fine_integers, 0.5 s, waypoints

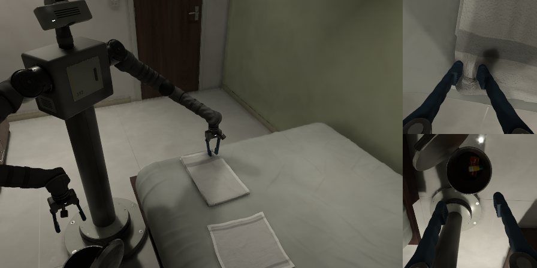R 283 -372 701, 0 0 -100, -42 -91 0, 90. L 541 490 596, 10 -8 -99, -56 -83 1, 28. Camera 1096 -800 1717, -37 73 -57, 88 47 4
28318,-37218,70097,30661,-6792,-7,8966,54121,48979,59647,29562,-9035,1779,2784

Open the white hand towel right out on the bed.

28318,-37222,70096,30661,-6782,3,8966,54144,48958,60325,29561,-9035,1775,2799
